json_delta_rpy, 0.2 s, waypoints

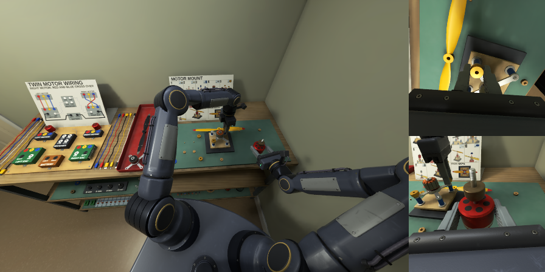R 504 -100 132, 78 57 -26, 59 -81 0, 57. L 597 92 102, 0 0 -100, -81 -58 0, 23. Base. Head 20 52. Camera 45 25 716, 58 21 -79, 35 -94 0

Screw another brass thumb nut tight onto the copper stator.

{"right": {"position": {"x": -0.3, "y": 0.8, "z": 0.9}, "rotation": {"roll": 0.0, "pitch": -0.1, "yaw": 0.0}, "grip": 0.43}, "left": {"position": {"x": -0.6, "y": 1.5, "z": -1.4}, "rotation": {"roll": 0.2, "pitch": 0.2, "yaw": -29.9}, "grip": 0.00}, "base": {"forward": -0.1, "left": -0.1, "turn_left": 0.0}, "head": {"pan": -1.0, "tilt": -0.2}}
